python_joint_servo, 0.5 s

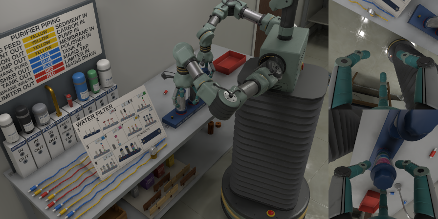R joints 104 19 -106 109 -107 89 -100, 433 -38 969, 0 0 -100, 95 -32 0, 64, tips 0 -40 147, 35 20 147, -34 20 146. L joints 131 79 -104 115 -127 141 -67, 346 434 1121, 1 0 -100, 64 -77 1, 69, tips 0 43 147, 37 -21 147, -37 -21 147. Torso joints 373. Base. Camera -178 1556 2017, 39 -69 -60, -89 -45 -6
right.servo_j([1.818, 0.328, -1.857, 1.908, -1.873, 1.554, -1.749])
right.gripper.move(0.064)
right.move_thumb(0.000, -0.040, 0.147)
right.move_index(0.035, 0.020, 0.147)
right.move_middle(-0.034, 0.020, 0.146)
left.servo_j([2.286, 1.379, -1.821, 2.006, -2.213, 2.467, -1.167])
left.gripper.move(0.069)
left.move_thumb(0.000, 0.043, 0.147)
left.move_index(0.037, -0.021, 0.147)
left.move_middle(-0.037, -0.021, 0.147)
torso.move(0.373)
base.move(0.000, 0.000, 0.000)

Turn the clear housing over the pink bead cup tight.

right.servo_j([1.842, 0.321, -1.886, 1.905, -1.839, 1.520, -2.128])
right.gripper.move(0.063)
left.gripper.move(0.070)
left.move_index(0.037, -0.022, 0.147)
left.move_middle(-0.037, -0.022, 0.147)
